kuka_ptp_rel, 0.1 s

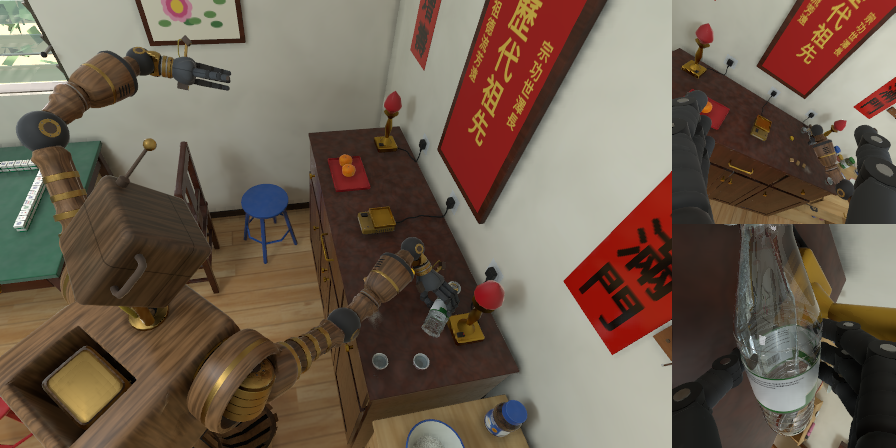R joints 56 10 45 -44 -102 77, 676 -514 63, -18 -73 -66, -1 -67 74, 56, tips 0 -39 145, 23 34 146, 0 35 146, -23 35 146. L joints -16 144 72 40 60 -141, 663 356 585, 64 -73 -24, -55 -65 52, 126, tips 0 76 145, 23 -74 147, 0 -74 147, -23 -74 147. Torso joints 793. Camera -46 -501 1191, 55 33 -77, 56 -83 5

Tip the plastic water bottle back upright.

R: PTP_REL {A1 -0.43, A2 0.07, A3 0.86, A4 0.24, A5 0.13, A6 0.26}
R: GRIP(41.3)
